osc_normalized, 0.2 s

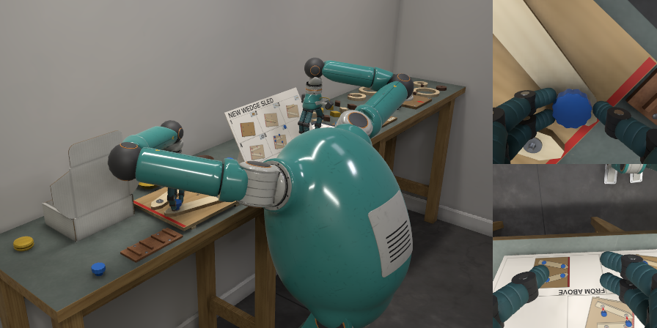R 318 -398 168, 0 0 -100, 0 100 0, 49, tips 0 -34 146, 12 32 147, -12 32 147. L 447 165 59, -1 0 -100, -57 82 0, 35, tips 0 26 145, 12 -26 147, -12 -26 147. Base. Camera -727 1209 865, 59 -70 -40, -76 -64 0

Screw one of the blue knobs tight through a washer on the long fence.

[0.000, 0.000, 0.000, 0.000, 0.000, 0.000, 0.22, 0.000, 0.000, 0.000, 0.000, 0.000, 0.000, 0.000, 0.000, 0.000, 0.000, 0.002, 0.007, 0.001, 0.001, 0.240, 0.44, 0.000, 0.000, 0.000, 0.000, 0.000, 0.000, 0.000, 0.000, 0.000, 0.000, 0.000, 0.000]
